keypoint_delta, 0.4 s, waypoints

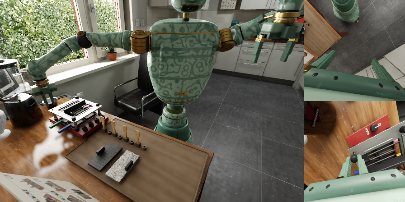R -598 443 760, 1 100 0, 70 0 71, 20. L 444 141 573, 0 100 0, 99 0 11, 110. Base. Camera 595, 0 49 87, 100 0 0

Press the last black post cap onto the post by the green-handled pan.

R500505500514500513486500485 L500500500 B500500500
